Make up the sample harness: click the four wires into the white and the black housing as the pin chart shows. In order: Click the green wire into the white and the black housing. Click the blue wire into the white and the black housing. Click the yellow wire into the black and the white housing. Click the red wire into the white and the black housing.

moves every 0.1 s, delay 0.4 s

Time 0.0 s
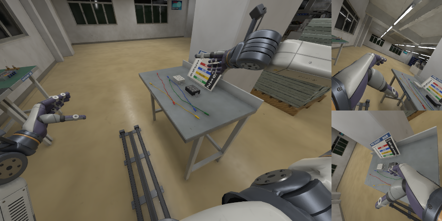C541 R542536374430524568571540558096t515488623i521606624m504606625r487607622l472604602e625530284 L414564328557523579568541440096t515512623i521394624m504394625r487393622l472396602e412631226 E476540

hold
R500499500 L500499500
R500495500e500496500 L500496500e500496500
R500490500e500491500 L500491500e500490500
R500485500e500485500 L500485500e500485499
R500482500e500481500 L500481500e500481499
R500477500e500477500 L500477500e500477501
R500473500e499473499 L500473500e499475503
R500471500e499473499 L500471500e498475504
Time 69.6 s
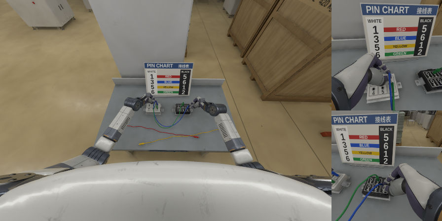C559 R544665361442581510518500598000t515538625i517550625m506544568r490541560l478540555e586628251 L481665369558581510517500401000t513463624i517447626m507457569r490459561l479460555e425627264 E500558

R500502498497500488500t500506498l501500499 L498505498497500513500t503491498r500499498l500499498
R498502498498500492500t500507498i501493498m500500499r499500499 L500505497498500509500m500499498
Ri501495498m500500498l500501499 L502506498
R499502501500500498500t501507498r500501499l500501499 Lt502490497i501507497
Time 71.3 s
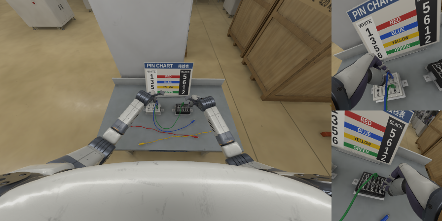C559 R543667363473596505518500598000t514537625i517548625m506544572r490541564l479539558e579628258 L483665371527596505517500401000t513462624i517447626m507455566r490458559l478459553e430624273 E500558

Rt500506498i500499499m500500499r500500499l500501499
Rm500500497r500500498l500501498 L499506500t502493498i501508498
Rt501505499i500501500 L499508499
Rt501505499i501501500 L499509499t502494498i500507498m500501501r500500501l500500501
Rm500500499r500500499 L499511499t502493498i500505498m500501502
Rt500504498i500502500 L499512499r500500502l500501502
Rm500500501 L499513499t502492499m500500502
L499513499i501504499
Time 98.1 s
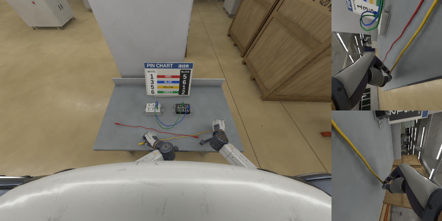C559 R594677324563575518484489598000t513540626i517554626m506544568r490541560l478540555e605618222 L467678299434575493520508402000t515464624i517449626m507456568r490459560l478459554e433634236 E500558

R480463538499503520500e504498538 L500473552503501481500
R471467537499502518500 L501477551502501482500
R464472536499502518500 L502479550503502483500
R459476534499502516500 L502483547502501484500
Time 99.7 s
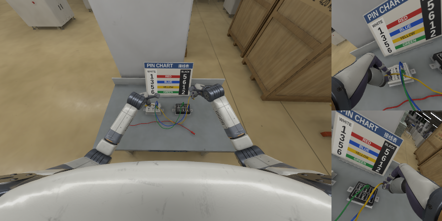C559 R543645367477597511508491599000t513540626i517554626m506544568r490541560l478540555e587623265 L472655359521598506519502402000t515465625i517450625m507456567r490458559l478459554e427628261 E500558

R497529499499503519500 L501510499502501481500m500500502
R501529500499502516500 L499512500502501484500
R502527500500502511500 L499513500501500490500
R502526500 L499513500501500495500
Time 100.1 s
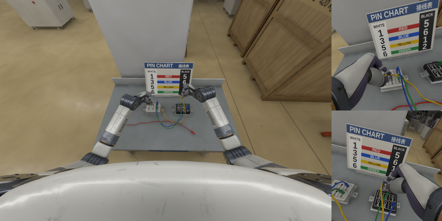C559 R528646369456589511513495599000t513540626i517554626m506544568r490541560l478540555e577627265 L474655361543590509518501402000t515465625i517451625m507456566r490458559l478460553e424629257 E500558

R501520500 L500511500
R500511500
hold
hold
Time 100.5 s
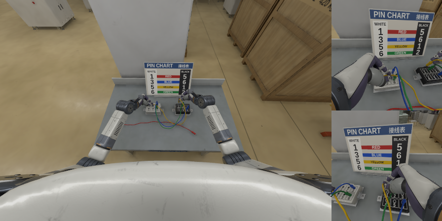C559 R526657369435576511517500598000t513540626i517554626m506544568r490541560l478540555e576628260 L475659361563577511517500401000t515466625i517452625m507456568r490458560l479460554e421629253 E500558

hold
R501501498
R502502496
R503503497
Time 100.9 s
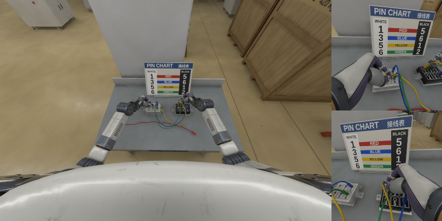C559 R526662369435575512518500598000t513540626i517554626m506544568r490541560l478540555e576629259 L475662361565576511517500401000t515466625i517452625m507456568r490458560l479460554e421629253 E500558

R503503499
R503504501
R502504501
R502503501
R502503501499500499500
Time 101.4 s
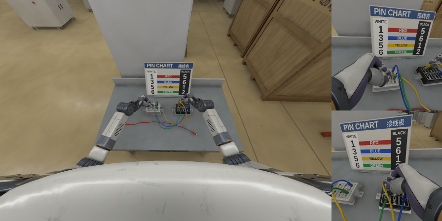C559 R526663368435575512518500598000t513540626i517554626m506544568r490541560l478540555e576629258 L475662361564576511517500401000t515466625i517452625m507456568r490458560l479460554e421629253 E500558

R503503502499500496500
R502503502498500491500
R496502501497500487500t502510497i501489496
R491501501496500484500r500500499 L500501500
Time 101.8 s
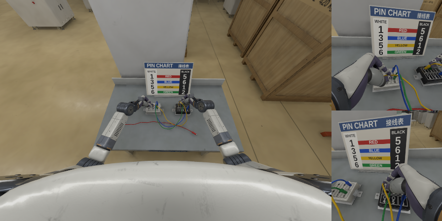C559 R527664368435575512518500598000t514540626i517554626m506544568r490541560l478540555e577629258 L475662361564576511517500401000t515466625i517452625m507456568r490458560l479460554e421629253 E500558

R490501505496500483500t502511497i501488496m500500499l500501499e493496517
R494502508496500483500m500500498r500501498e500492522
R500503507497500482500e502492520
R503505502497500483500l501500499
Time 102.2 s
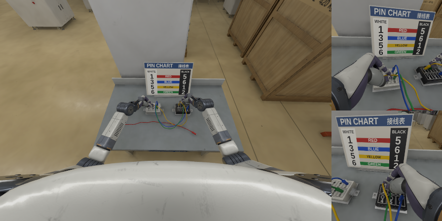C559 R528664369442581511518500598000t514540626i517554626m506544568r490541560l478540555e575629260 L475662361564576511517500401000t515466625i517452625m507456568r490458560l479460554e421629253 E500558

R502506498497500487500
R499506497497500491500
hold
hold
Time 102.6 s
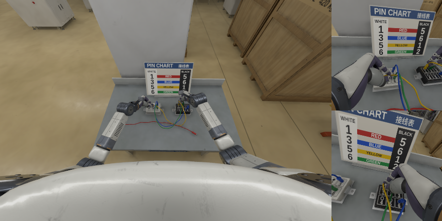C559 R526664371458590507518500598000t513540626i516553626m507544566r490542559l478541554e574627267 L475662361564576511517500401000t515466625i517452625m507456568r490458560l479460554e422629253 E500558

R501507500
hold
hold
hold
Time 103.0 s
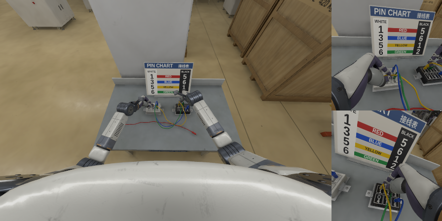C559 R526664370472596505518500598000t513540626i516553626m507544566r490542558l479541553e572626269 L475662361564576511517500401000t515466625i517452625m507456568r490458560l479460554e422629253 E500558

R501507499i502489497
R501510499t503510497i502490497
R501511498t502509497m500500501r500500501l500500501
R501512498t502508498i501490497r500499501
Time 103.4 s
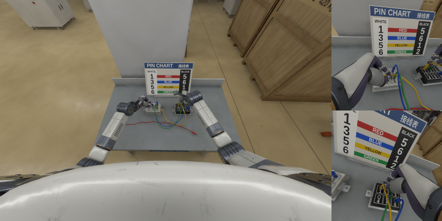C559 R527665370472596505518500598000t513540626i516553626m507544566r490542558l479541553e572626269 L475662361564576511517500401000t515466625i517452625m507456568r490458560l479460554e421629253 E500558

R501512498t502507498i501492497m500500502r500499502l500500502
R501514499499500499500m500500502r500499502l500499502
R502516499m500499503
R502517499r500500502
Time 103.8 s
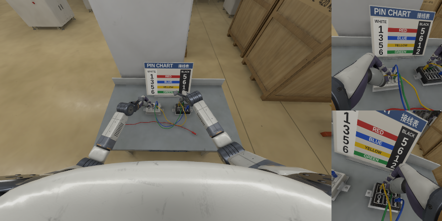C559 R527666370472596505518500598000t514540626i517554626m507544566r490542559l479541553e572626269 L475662361564576511517500401000t515466625i517451625m507456568r490458560l479460554e422629253 E500558

R502517498
Rl501500501
hold
hold
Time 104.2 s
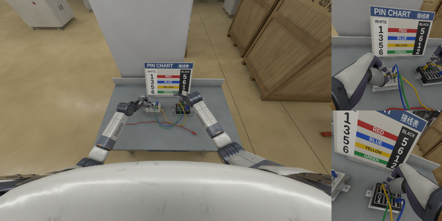C559 R527666371472596506518499598000t514539626i517552626m506544568r490541561l478540555e572626270 L475662361564576511517500401000t515466625i517451625m507456568r490458560l479460554e422629254 E500558

R502512498t502511497i501491497r500500499l500500499
R502508498t502512497i501490497m500501498r499500498l500501498
R502505499r499500497
R502502499m500500497l500501498
R502500499m500500498r500501498
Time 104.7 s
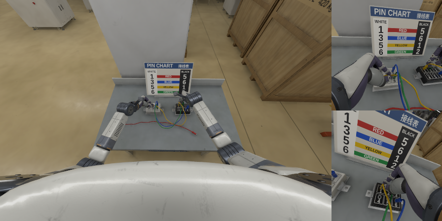C559 R527666371472596506518499598000t514539626i517552626m507543570r490541562l479540556e572626270 L475662361564576511517500401000t515466625i517451625m507456568r490458560l479460554e422629254 E500558

R502500499i501488496m500500498
R501500500
Rr500500499
hold
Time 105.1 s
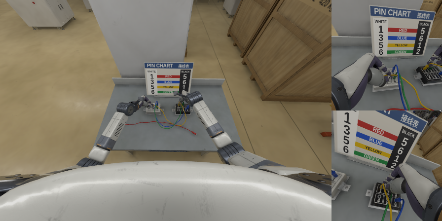C559 R527665370472596505518500598000t514540626i517554626m507544567r490541560l478541554e572626269 L475662361564576511517500401000t515466625i517451625m507456568r490458560l479460554e422629253 E500558

Rl500500499
hold
L495500496500500501500
L486500489500500503500
L480500482499500508500
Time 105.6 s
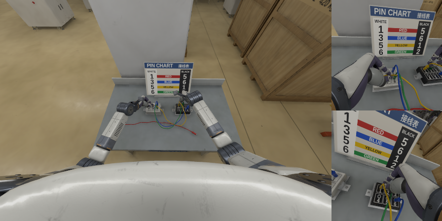C559 R527665370473596504518500598000t513541626i517554626m507544566r490542558l478541553e572626269 L475662361564576511517500401000t515466625i517451625m507456568r490458560l479460554e422629253 E500558

R501501499 L480499480498499515500
L484500480498499519500
L486501480498499521500
L488503479498500521500
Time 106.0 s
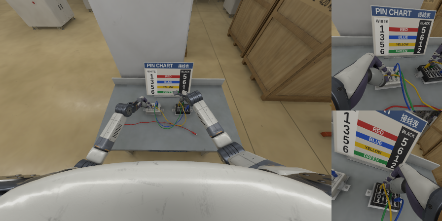C559 R527665370473596504518501598000t513540626i517554626m507544566r490542558l478541552e572626269 L473662359563577511517500401000t515466625i517451625m507456568r490458560l479460554e420629251 E500558

L489504478497500522500
L490505478497499522500
L492506478498499521500
L493507478498499521500
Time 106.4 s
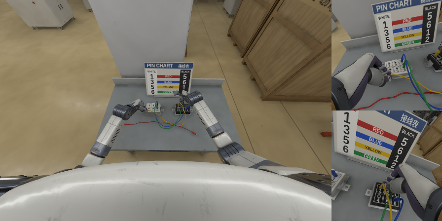C559 R527665370473596504518500598000t513541626i517554626m507544566r490542558l478541552e572626269 L465663350542590509518502402000t515466625i517451625m507456568r490458560l479460554e418629245 E500558

L493509477498500521500
L494509478497499521500
L495511478497499521500
L496511480498499522500e506502496
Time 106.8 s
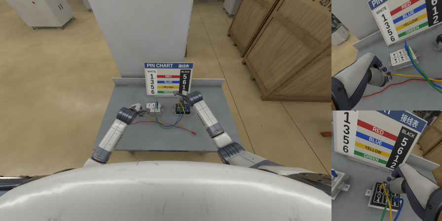C559 R527665370473596504518500598000t513541626i517554626m507544566r490542558l478541552e572626269 L460665342515599507518504402000t515466625i517451625m507456568r490458560l479460554e419630242 E500558

L497512480498500522500
L497513481498500521500
L498514483497499521500
L499514484497499521500
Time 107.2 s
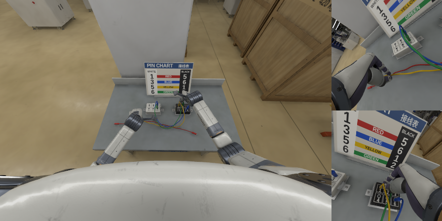C559 R527665370473596504518500598000t513541626i517554626m507544566r490542558l478541552e572626269 L456669333488599504518506402000t515466625i517451625m507456568r490458560l479460554e421631238 E500558

L500515486498499521500
L500515488498499521500
L501516490498499521500
L501516493498499520500
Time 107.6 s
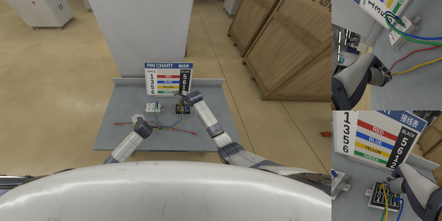C559 R527665370473596504518500598000t513541626i517554626m507544566r490542558l478541552e572626269 L454673327464593501517508402000t515466625i517452625m507456568r490458560l479460554e424632237 E500558

L501517495498500516500
L500514497498500510500
L501508498
L500502500500500501500
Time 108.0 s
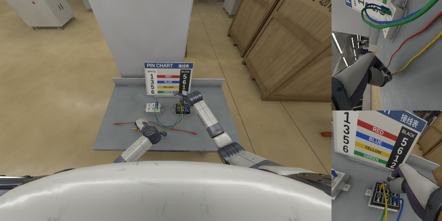C559 R527665370473596504518500598000t513541626i517554626m507544566r490542558l478541552e572626269 L453678321437577498515510402000t515465625i517452625m507456568r490458560l479460554e430633238 E500558

hold
L500500500
Lt501492498r500501501
L500503500t501497499i500498500m500500502r500501502l500500502
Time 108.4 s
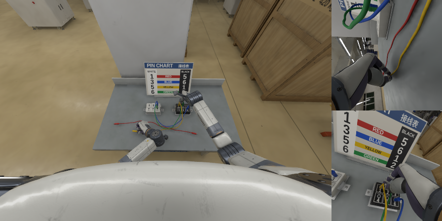C559 R527665370473596504518500598000t513541626i517554626m507544566r490542558l478541552e572626269 L453682320428569496514509401000t515465625i517452625m507456568r490458560l479460554e434634240 E500558

L500505500t500506500i498486502m500501504r500502503l500500503
Lt500512500i498477501m500500506r500502504
Lt501513500i498475500
Li499485498r500500502l500500502
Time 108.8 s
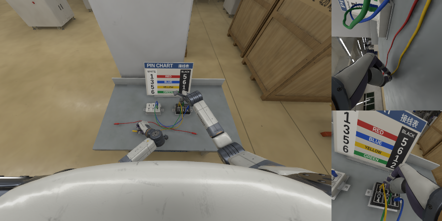C559 R527665370473596504518500598000t513541626i517554626m507544566r490542558l478541552e572626269 L453682320428569497514510401000t515465625i517452625m507456568r490459560l479460554e434634240 E500558

Lr500499501
L500497500500500498500i500499500r500499501
L499494500501500496500t500502499r500499501l500501501
L498491500501500495500t500501499e489498497
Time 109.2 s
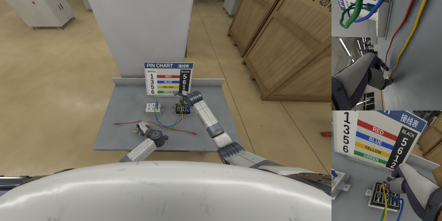C559 R527665370473596504518500598000t513540626i517554626m507544566r490542558l478541552e572626269 L453684320428569496514510401015t515475625i515434627m507456573r490461564l479460557e434634240 E500558

L497491499501501495500t499500500
L498491499500501495500t500499500
L498492499500500495500
L499494500
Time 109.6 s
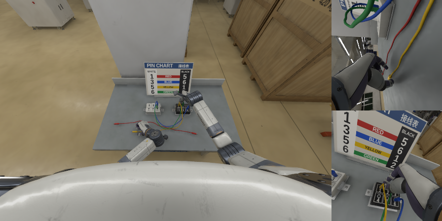C559 R527665370473596504518500598000t513540626i517554626m507544566r490542558l478541552e572626269 L453683320429571497514510402022t515479625i515428625m507456574r490460565l478460559e433634239 E500558

hold
hold
hold
L501505498500505505500t500496500i500505500
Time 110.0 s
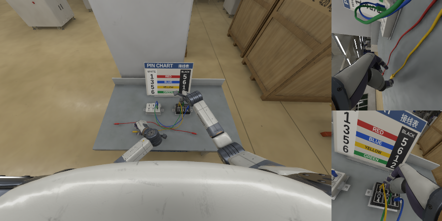C559 R527665370473596504518500598000t513541626i517554626m507544566r490542558l478541552e572626269 L452679320435576498515510402022t515478624i515428625m507456574r490460566l478461559e429633238 E500558

L502510497500509509500
L502514495499510511500i500505500
L502514497499508509500t500497500i500505500
L501511498t500497500i500505500
L501507500t500497500i500505500
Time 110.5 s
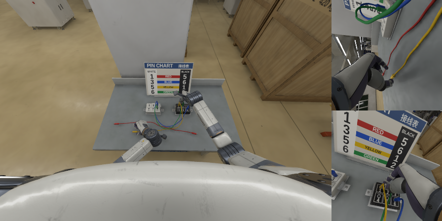C559 R527665370473596504518500598000t513540626i517554626m507544566r490542558l478541552e572626269 L452680319432574500511510401019t515477624i515430625m507456574r490460566l478461559e429633238 E500558

L500504500t500497500i500505500
Lt501496500i500505500
L500504500i500505500
L500504501t503496500i501505500
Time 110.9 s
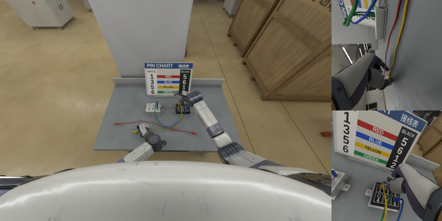C559 R527665370473596504518500598000t513540626i517554626m507544566r490542558l478541552e572626269 L453684319426567506501510400013t515473624i515435625m507456574r490460566l478461559e428633238 E500558

Lt504496500i501506500
Lt504495501i501506500
Li501507499
L499504499t503495500
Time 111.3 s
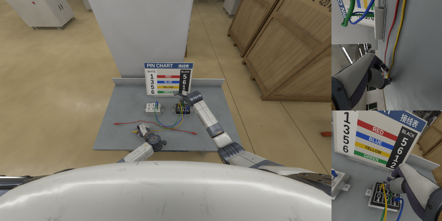C559 R527665370473596505518500598000t513541626i517554626m507544566r490542558l478541552e572626269 L453685319426567506501510400007t511470624i516441626m507456574r490460566l478461559e429633238 E500558

Lt503493500i501508498
Lt503492499
hold
Lt503493500i501507498
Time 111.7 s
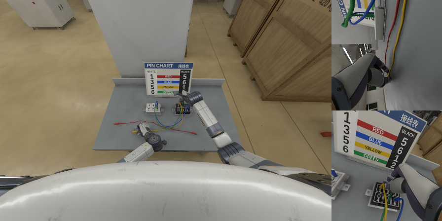C559 R527665370473596505518500598000t513541626i517554626m507544566r490542558l478541552e572626269 L453685319426566506501510401002t512467625i516445626m507456574r490460566l478461559e429633238 E500558

Lt503495500i501504499
Lt503492498i501509497m500501499r500500499l501500499
Lt504491497i502512496m500500497r500500497l501500497
R500501501 L499503500
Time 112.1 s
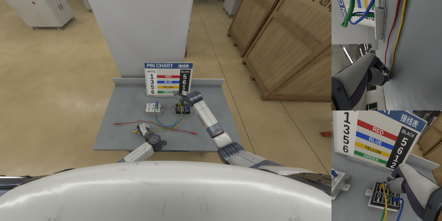C559 R527665370473596505518500598000t513541626i517554626m507544566r490542558l478541552e572626269 L453685319426566506501510401000t512463625i516447626m507456574r490460566l478461559e429633238 E500558

L499501500m500500497r500500497
L499498499m500500497r500500497l500500498
L499495499m500500497l500500498
L500491500t503492498i502511497m500500497r499500497l500500498
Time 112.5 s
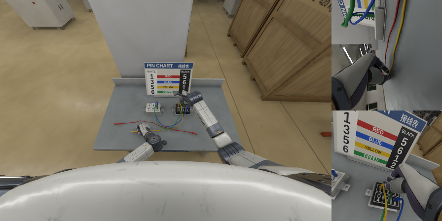C559 R527665370473596505518500598000t513541626i517554626m507544566r490542558l478541552e572626269 L453685319426566506501510401000t512461625i516446626m507456572r491460564l479461558e429633238 E500558

L502487501t503493498i501509497r499499498l500499498
L502488500l500499499
L501493500r500499500
Li501508498l500500501
